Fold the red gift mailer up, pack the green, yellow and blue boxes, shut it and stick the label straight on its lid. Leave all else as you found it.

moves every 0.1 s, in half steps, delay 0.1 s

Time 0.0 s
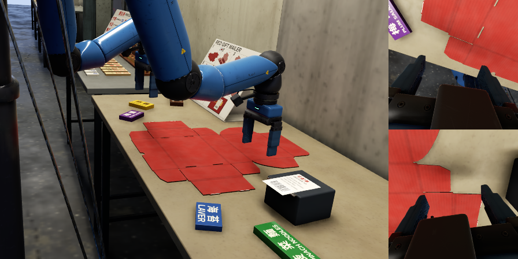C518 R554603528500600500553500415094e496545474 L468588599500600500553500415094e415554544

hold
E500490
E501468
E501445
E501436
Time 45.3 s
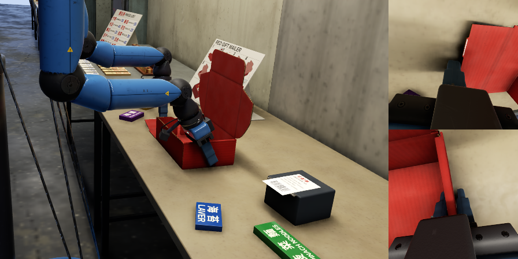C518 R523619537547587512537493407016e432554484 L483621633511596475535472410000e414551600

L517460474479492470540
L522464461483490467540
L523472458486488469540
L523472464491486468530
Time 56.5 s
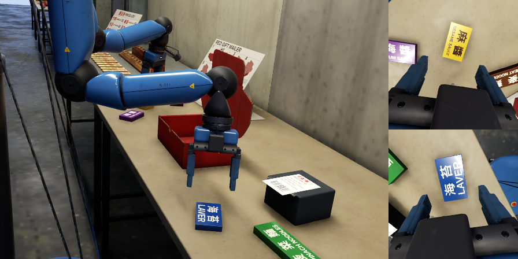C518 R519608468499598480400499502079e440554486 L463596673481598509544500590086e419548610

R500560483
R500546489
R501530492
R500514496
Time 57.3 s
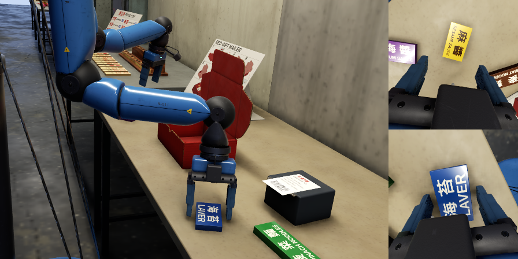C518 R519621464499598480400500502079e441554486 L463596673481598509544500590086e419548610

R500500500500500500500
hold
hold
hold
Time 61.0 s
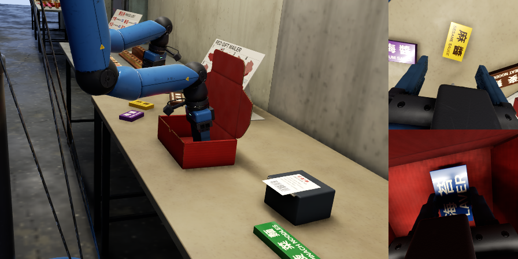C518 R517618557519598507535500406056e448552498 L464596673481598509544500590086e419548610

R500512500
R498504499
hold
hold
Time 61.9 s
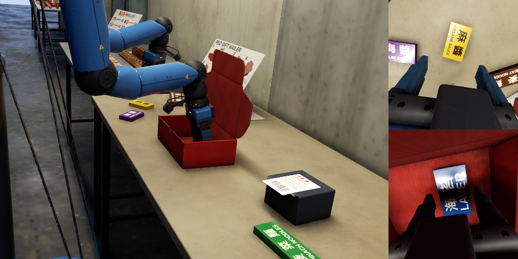C518 R517613557520598507535500406069e448553497 L464596673481598509544500590086e419548610

R519422447500520506500
R534462404501538509500
R542486383500544511500
R541496379500544511500
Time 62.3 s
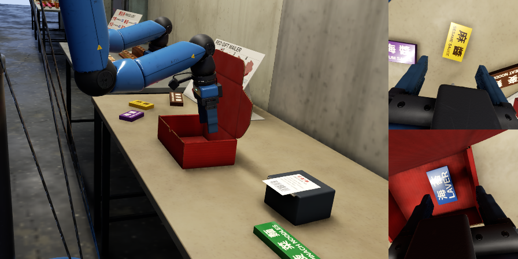C518 R521596546517598505521501402084e448553495 L463597673481598509544500590086e419548610

R542500377501546509500
R541500379501546509500
R541500379501546509500
R539502378500546506500
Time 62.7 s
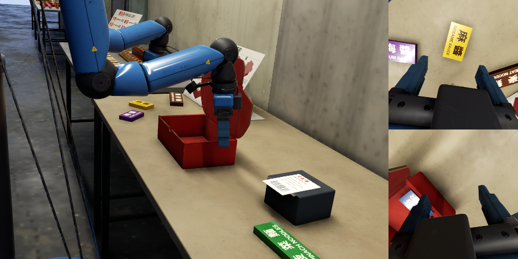C518 R530596519510599502487503401086e450553491 L464596673481598509544500590086e419548610

R540502378500548506500
R540500378500546506500
R540500378500546506500
R537502379500546504500
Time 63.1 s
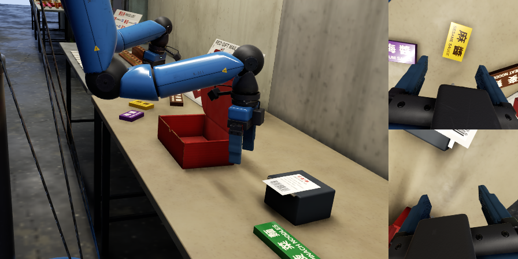C518 R539596492505600500453503412086e457551488 L463596673481598509544500590086e419548610

R537500379500544504500
R537498379500544504500
R535498383499542504500
R533498390499538502500
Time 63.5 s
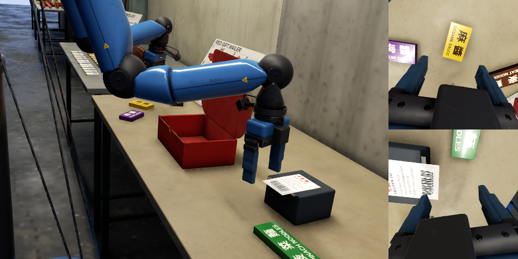C518 R547596466501600501426502433086e469548480 L463596673481598509544500590086e419548610

R527498410499532502500
R517498434499524502500
R510498463
R503498488498504499500
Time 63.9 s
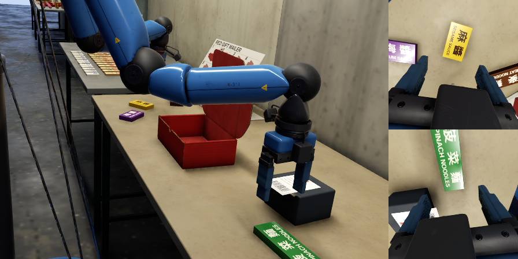C518 R553596446499600501412500453086e478542472 L464596673481598509544500590086e419548610

hold
hold
L493524506501504498492
L484548513501510498500
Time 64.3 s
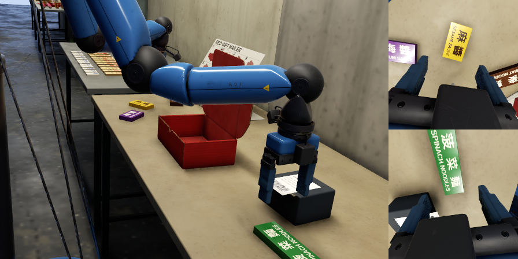C518 R554596445500600500411500454086e479542471 L463596673481598509544500590086e419548610

L478564517500514500500
L477572519500514500500
L479570515500510500500
L485562511
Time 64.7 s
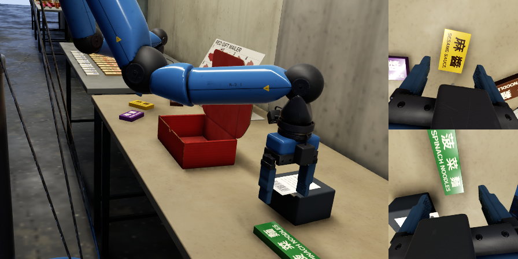C518 R554596444500600500411500454086e479542471 L459610676482598511552500586078e417548610

L491546507503502499500
L494530504
L496516500
L498504499500500500500
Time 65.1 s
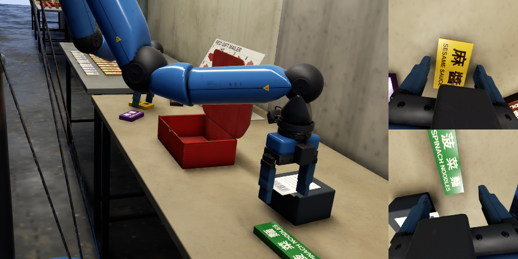C518 R554596445500600500411500454086e479542471 L457621678483598512554499584078e417548611

hold
L500498500500500500465
hold
hold
hold
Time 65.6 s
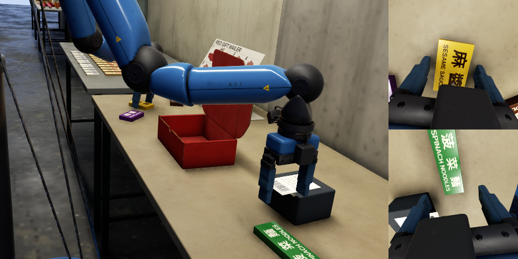C518 R554596445500600500411500454086e479542471 L457621678483598512554499584077e417548611

hold
hold
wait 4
L499498502
hold
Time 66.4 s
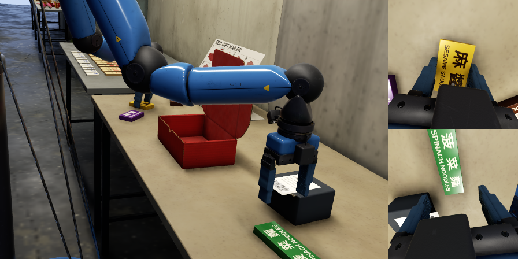C518 R554596445500600500411500454086e479542471 L457621678483598512554500584054e417548611

hold
hold
L498466499
L504436491500504500500
L525440454496528499500
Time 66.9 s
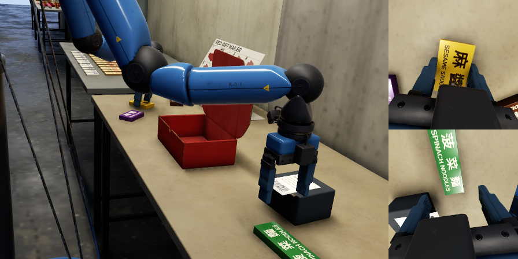C518 R554596445500600500411500454086e479542471 L457618678483598512554499584054e416548610

L546458415492552499500
L556470395492564499500
L560474390493568497500
L561476389493568497500
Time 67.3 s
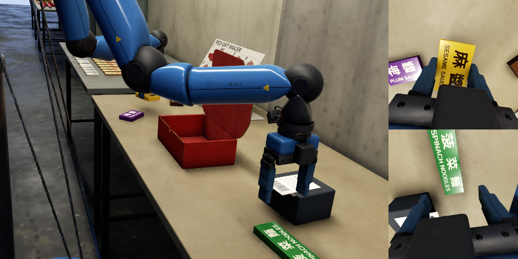C518 R554596445500600500411500454086e479542471 L465608663488598513579501562054e413551602

L558478390492568499500
L558478392494570498500
L556476391497570497500
L557476389497570497500
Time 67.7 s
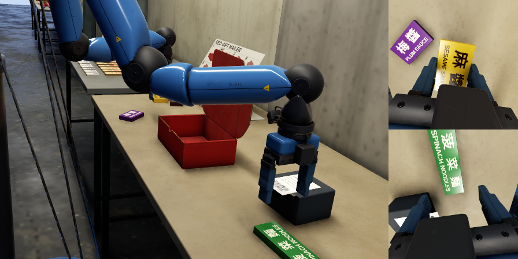C518 R554596445500600500411500454086e479542471 L479603639497599513599502514054e410553594

L557476389499570497500
L557476389500570496500
L556478391500570496500
L554482390502570494500
